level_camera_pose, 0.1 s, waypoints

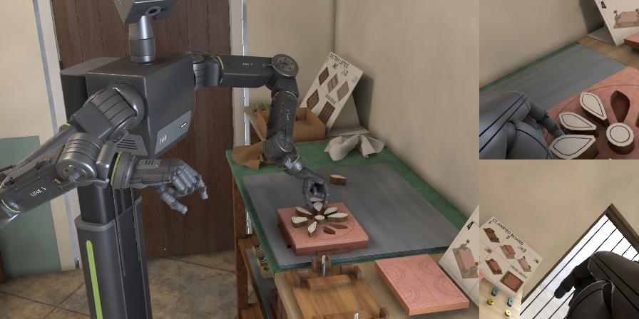R -97 443 908, 57 82 0, 82 -57 -1, 19, tips 12 17 104, 13 62 105, 5 36 62, -8 34 55, -18 33 50. L 200 738 1464, 7 95 -32, -99 1 -16, 13, tips 13 -22 104, 13 -57 105, 6 -37 53, -8 -36 47, -18 -35 43. Base. Camera 811, -1 38 93, 100 3 0
R476611477557582500582443499019t500500500i500500500m500500500r500500500l500500500 L550684616507595468401501484013t500500500i500500500m500500500r500500500l500500500 B500500500

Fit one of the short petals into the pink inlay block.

Rt500501500l500499499 L550685616507594466401501484000t500490498i501511497m500501501r500501501 B500500499
